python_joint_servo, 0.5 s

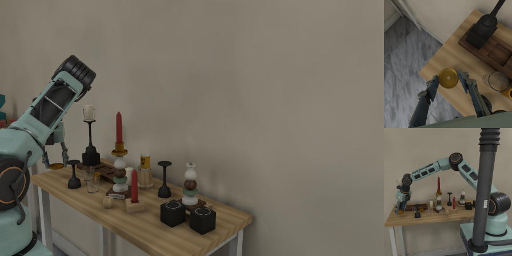R joints -23 55 54 83 -62 48 37, 420 558 70, 23 31 -92, 82 -57 1, 56. Torso joints 244. Base. Camera -158 -708 517, 73 65 -22, 67 -74 3
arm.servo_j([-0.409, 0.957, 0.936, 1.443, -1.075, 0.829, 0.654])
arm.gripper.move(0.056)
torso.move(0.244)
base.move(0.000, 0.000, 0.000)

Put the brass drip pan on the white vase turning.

arm.servo_j([-0.228, 0.741, 1.054, 1.601, -0.952, 0.896, 0.698])
arm.gripper.move(0.047)
torso.move(0.246)
